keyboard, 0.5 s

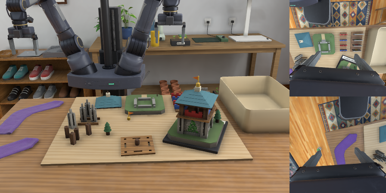R -595 315 1350, 0 100 0, 99 0 -11, 110. L 113 262 1310, 0 100 0, 99 0 -11, 110. Base. Camera 588, -1 38 92, 100 2 0

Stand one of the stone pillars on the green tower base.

R> s1 B 33 -6 12.4
